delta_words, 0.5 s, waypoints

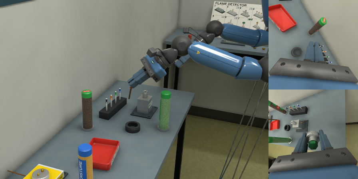R 214 479 1384, -69 71 -16, 12 33 94, 37. L 6 457 1094, -77 64 -6, -38 -37 85, 5. Camera 651, 1 40 91, 100 -3 0

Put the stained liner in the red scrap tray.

R right 0 close 36 L left 51 down 54 near 124 tipaway 20 ccw 27 tipleft 3 close 5
